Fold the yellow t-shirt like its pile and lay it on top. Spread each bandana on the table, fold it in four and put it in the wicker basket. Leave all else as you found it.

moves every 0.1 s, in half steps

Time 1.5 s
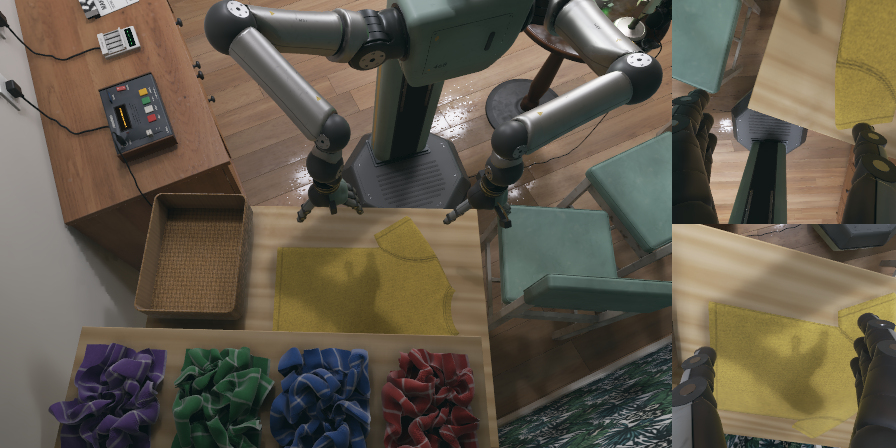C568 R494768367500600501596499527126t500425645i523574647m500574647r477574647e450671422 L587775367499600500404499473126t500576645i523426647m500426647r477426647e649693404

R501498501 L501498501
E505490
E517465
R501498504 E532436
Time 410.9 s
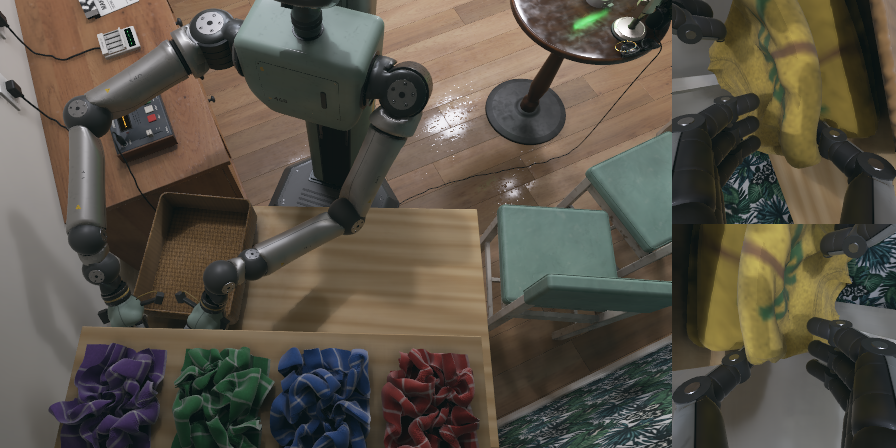C568 R381793288524574437526433430045t500468645i523530646m500530647r477529647e358720407 L413792285463574444541567562046t500533645i523469646m500469647r477470646e505777368

R504494499 L501494497
R503492497 L499494498
R505492496 L499494498
R505494496 L501494497
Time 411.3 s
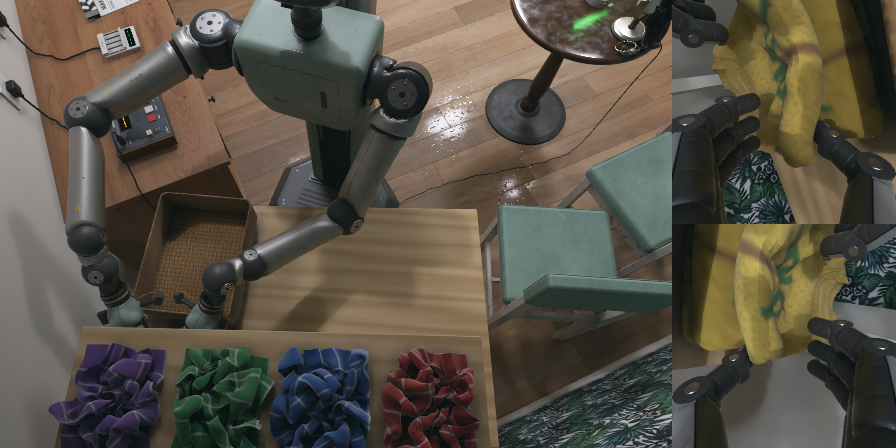C568 R381792287524574437526433430044t500468645i523530646m500530647r477530647e358719406 L413791284463574444541567562045t500532645i523470646m500470647r477470646e504776367

R506494498 L501494497
R504492499 L499494498
R504492499 L499494498
R503490501 L503490501
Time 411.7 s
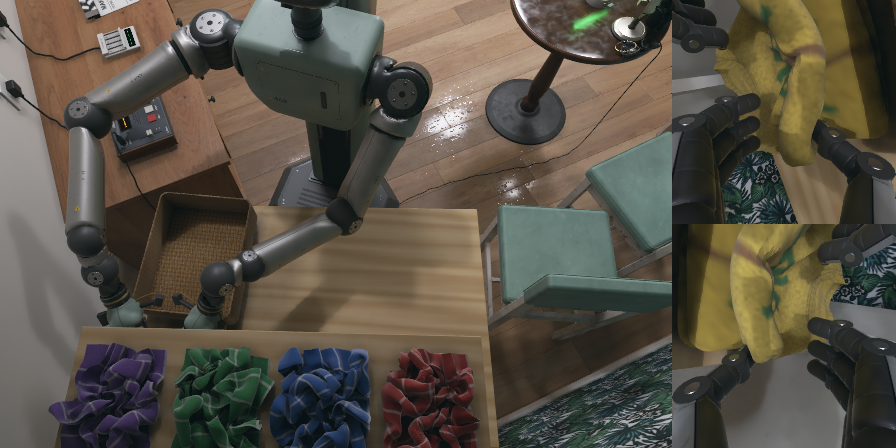C568 R381791286524574437526433430044t500468645i523530646m500530647r477530647e359719406 L412790284463574444541567562045t500532645i523470646m500470647r477470646e504776367

R502486506 L504486505
R498480513 L508478512
R496472518 L512470517
R495464521 L515464518
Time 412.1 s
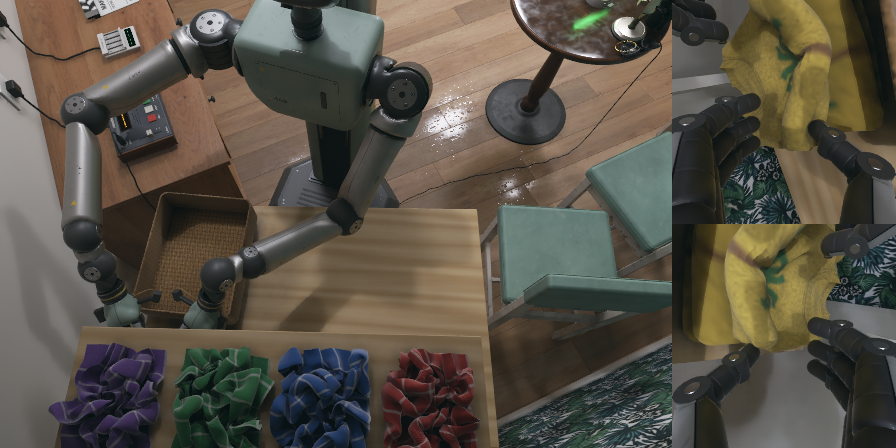C568 R381787288524574437526433430044t500468645i523530646m500530647r477530647e357717408 L414786285463574444541567562045t500532645i523470646m500470647r477470646e504776367

R493460522 L517460517
R493458522 L519460517
R490458518e492476513 L520460516
R488460519 L520458516
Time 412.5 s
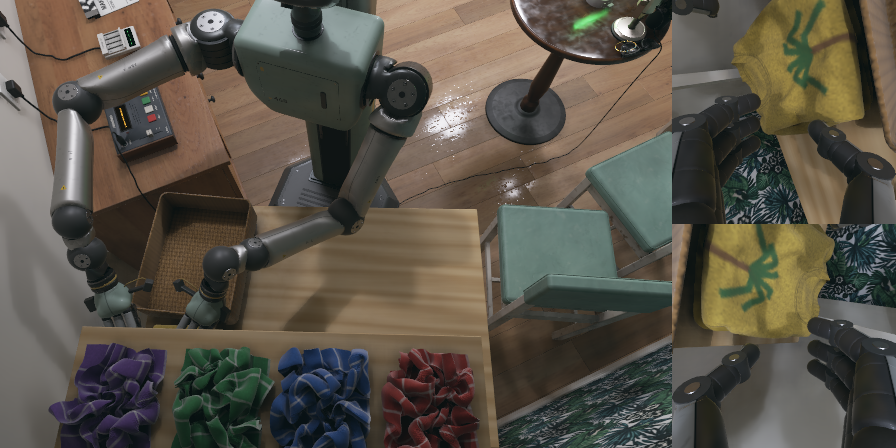C568 R378778292523574437526433430044t500468645i523530646m500530647r477530647e354713413 L417777289463574444541567562045t500532645i523470646m500470647r477470646e505777367

R488460519 L520458516
R486460520 L523460517
R484460520 L525462517
R486462520 L525462517
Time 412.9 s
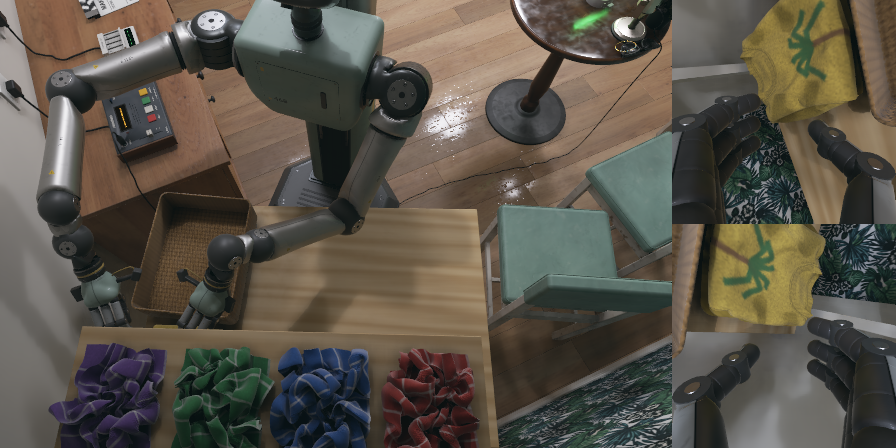C568 R374770296524574437526433431044t500468645i523530646m500530647r477530647e352709417 L422769292463574444541567562045t500532645i523470646m500470647r477470646e505777367

R484462520 L523462517
R482462521 L526464519
R481464524 L528464520
R482466521 L528466520
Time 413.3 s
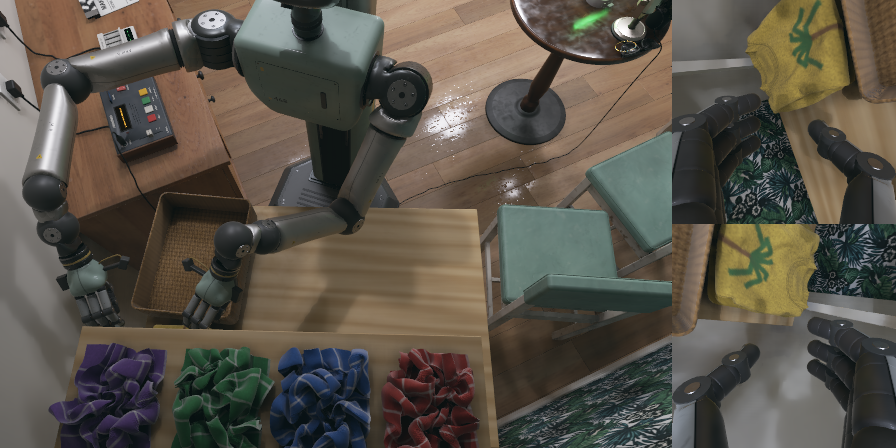C568 R370762301524574437526433431044t500468645i523530646m500530647r477530647e350706422 L427761296463574444541567562045t500532645i523470646m500470647r477470646e505777368

R482468521 L527468518
R485472518 L524474515
R490478514 L518480510
R494488508 L511488507
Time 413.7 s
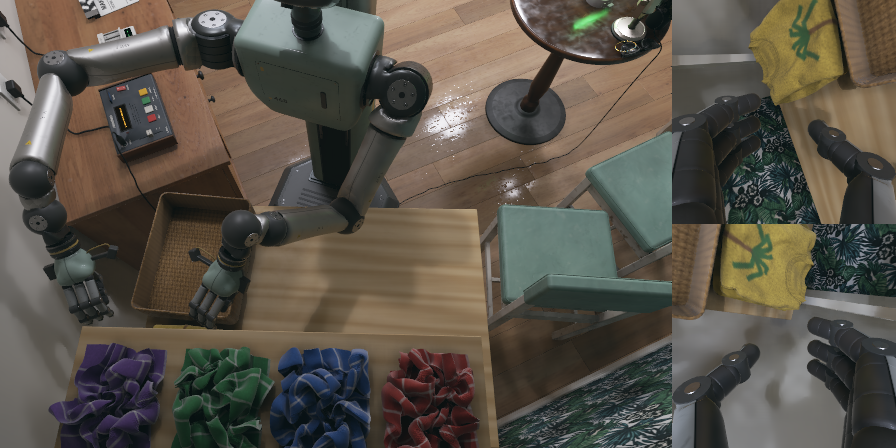C568 R366756304524574437526433431044t500468645i523530646m500530647r477530647e348704425 L432756299463574444541567562045t500532645i523470646m500470647r477470646e505778368

hold
R501498502
L503498501
hold
hold
